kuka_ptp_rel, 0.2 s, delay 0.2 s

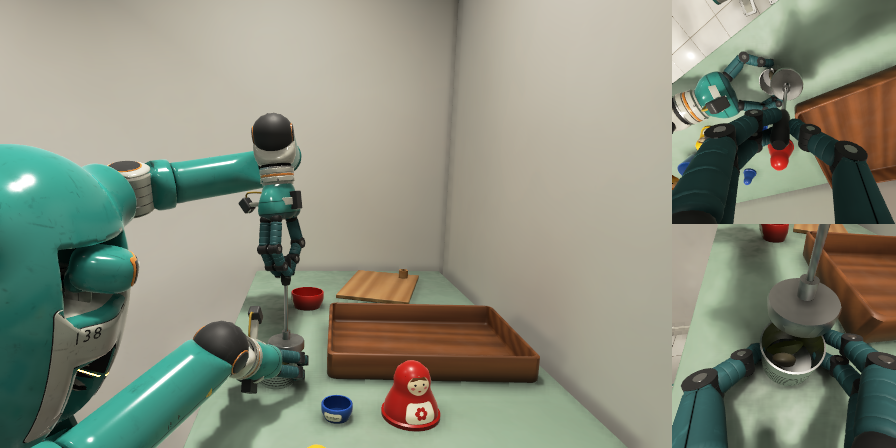R joints 51 39 -44 114 72 -50 58, 411 67 23, 9 84 -53, 99 -2 13, 55, tips 0 -29 145, 12 48 147, -12 38 147. L joints 102 60 -57 118 -82 95 149, 426 101 198, 12 -10 -99, 38 92 -5, 5, tips 0 12 144, 12 -10 146, -12 -11 146. Torso joints 443. Base. Camera 595 -676 404, -10 98 -16, 99 11 2

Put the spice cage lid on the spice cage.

R: GRIP(40.0)
L: PTP_REL {A1 -0.37, A2 -1.01, A3 -0.44, A4 -0.09, A5 -0.61, A6 -0.60, A7 0.68}
L: GRIP(0.0)
